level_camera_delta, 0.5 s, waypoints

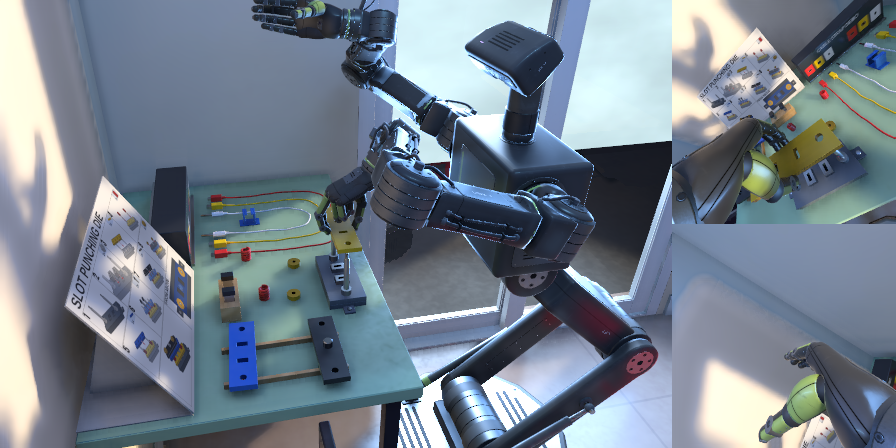R -115 251 1212, -72 -17 -67, -68 -2 73, 96, tips 15 -12 123, 21 106 124, 4 106 125, -13 107 122, -28 104 102. L 15 661 1070, -4 100 -6, 98 5 21, 44, tips 15 -20 124, 23 -79 125, 6 -79 125, -10 -43 56, -22 -42 51. Camera 815, 0 52 85, 100 0 0

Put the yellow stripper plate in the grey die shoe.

R500500499 L498556500500500499485t504460485i498521496m499520494r500500500l500500500
